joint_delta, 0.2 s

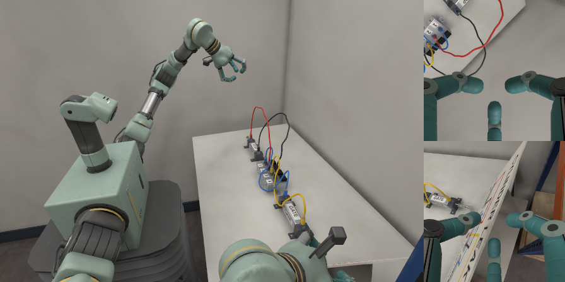R joints 140 76 -121 119 -105 62 -45, 517 -338 274, 70 31 -64, -8 -86 -50, 37, tips 0 -28 146, 22 13 145, -22 12 145. L joints 141 49 -94 86 -137 126 68, 526 378 488, 63 19 -75, 6 95 29, 30, tips 0 23 132, 20 -12 133, -20 -11 132. Torso joints 287. Base. Camera 306 -560 718, 7 87 -49, 99 -13 -9

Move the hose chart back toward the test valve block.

R471495489523465462552508t500498501i504503501m496502501 L500500500501500500500501t500500500i500500500m500500500 B500500500
